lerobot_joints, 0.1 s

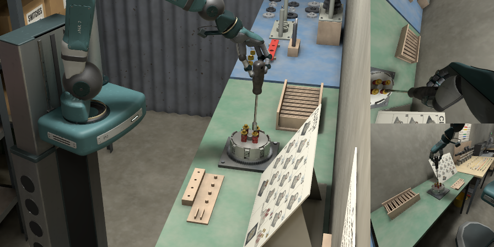R joints -38 0 118 19 -40, 461 304 305, 40 -17 -90, 36 93 -2, 24, tips 16 28 124, 24 65 125, 6 67 126. Torso joints 663. Base. Camera 1182 -1097 1041, -50 71 -50, 83 56 -2
{"j1.pos": -38.3, "j2.pos": 0.3, "j3.pos": 117.9, "j4.pos": 18.6, "j5.pos": -39.9, "grip.pos": 25, "thumb_x.pos": 16.0, "thumb_y.pos": 27.6, "thumb_z.pos": 123.9, "index_x.pos": 23.6, "index_y.pos": 65.3, "index_z.pos": 124.6, "middle_x.pos": 6.3, "middle_y.pos": 67.3, "middle_z.pos": 125.6, "t1.pos": 663.1, "forward.pos": 0.0, "left.pos": 0.0, "turn_left.pos": 0.0}

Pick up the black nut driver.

{"j1.pos": -38.7, "j2.pos": -0.3, "j3.pos": 119.1, "j4.pos": 17.0, "j5.pos": -41.7, "grip.pos": 10, "thumb_x.pos": 17.3, "thumb_y.pos": 57.5, "thumb_z.pos": 112.0, "index_x.pos": 22.2, "index_y.pos": 52.3, "index_z.pos": 120.7, "middle_x.pos": 5.5, "middle_y.pos": 49.3, "middle_z.pos": 117.7, "t1.pos": 663.1, "forward.pos": 0.0, "left.pos": 0.0, "turn_left.pos": 0.0}
